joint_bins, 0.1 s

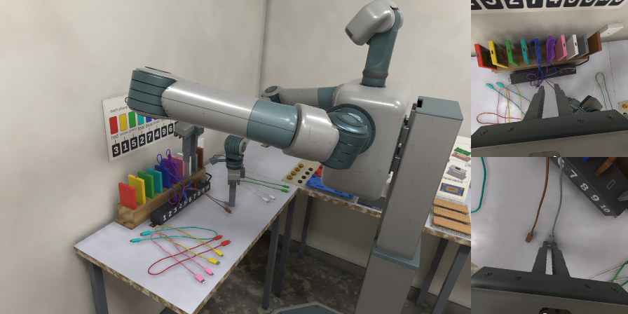R joints 80 18 -111 107 -107 71 62, 494 -31 15, 0 -1 -100, 52 -85 0, 12. L joints 105 33 -109 110 -91 62 -103, 616 96 237, 20 -19 -96, -2 -98 19, 26. Torso joints 764. Base. Camera -51 961 733, 44 -80 -41, -86 -50 6

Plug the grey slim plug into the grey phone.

130 130 130 131 129 128 128 1 124 135 131 134 133 123 125 52 128 128 128 128
